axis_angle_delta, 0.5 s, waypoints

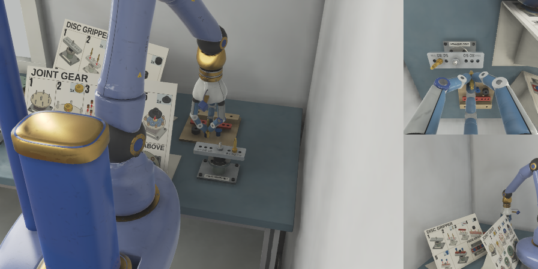R 360 -134 142, 1 0 -100, 49 87 1, 2, tips 0 -8 146, 9 6 146, -7 4 146. Base. Camera -718 -334 860, 81 16 -56, 21 -98 2

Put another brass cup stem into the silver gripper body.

position: -2.0 0.2 -0.9; rotation: 0.16 0.99 -0.02 0.6; gripper: 0.0; thumb: 0.0 1.1 -0.6; index: -1.5 -0.9 -1.0; middle: 1.5 -0.7 -0.9
base: 0.0 0.0 0.0
